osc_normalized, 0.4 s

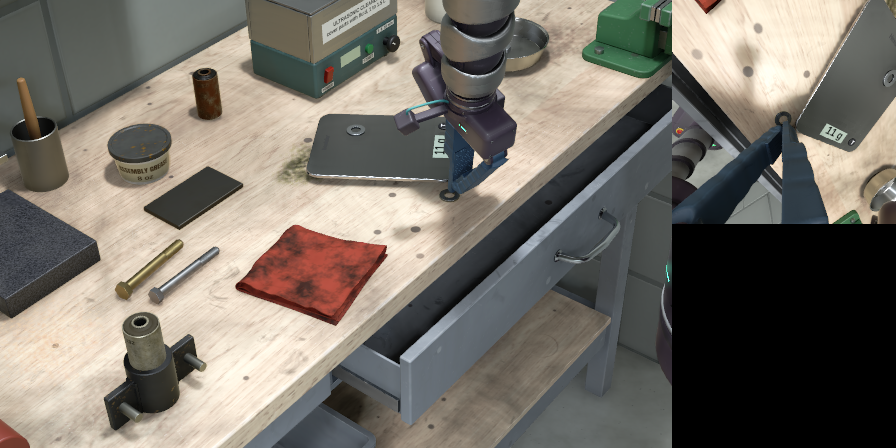R 442 -96 20, 11 -27 -96, 75 -61 25, 0. Camera 154 1153 940, 29 -74 -61, -94 -33 -5

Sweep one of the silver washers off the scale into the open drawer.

[-0.035, 0.001, -0.063, 0.045, 0.056, 0.117, 1.00]
